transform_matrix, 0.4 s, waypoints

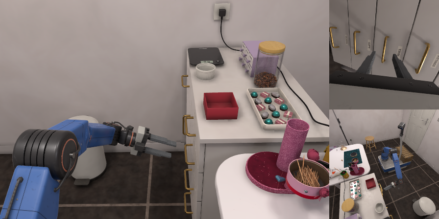R 620 822 546, 94 0 -35, 35 0 94, 59. Camera 631 -85 1362, -3 83 -55, 100 1 -3
matrix: 0.005 0.347 0.938 0.620 1.000 -0.004 -0.004 0.822 0.003 0.938 -0.347 0.546; gripper: 0.059

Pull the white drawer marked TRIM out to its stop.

matrix: -0.003 0.338 0.941 0.671 1.000 -0.005 0.005 0.820 0.006 0.941 -0.338 0.526; gripper: 0.026
